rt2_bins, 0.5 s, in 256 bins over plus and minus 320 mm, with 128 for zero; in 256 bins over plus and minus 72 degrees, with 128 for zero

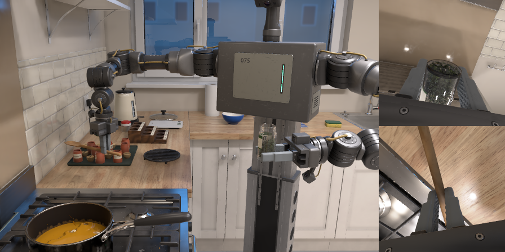R 391 -525 1053, 0 0 -100, -100 -4 0, 11. L 531 158 1209, 60 -80 -4, 80 60 0, 42. Base. Camera 1321 417 1496, -83 -50 -26, -52 86 1

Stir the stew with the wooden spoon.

0 128 128 128 128 128 128 255 128 128 128 128 128 128 179 128 128 129
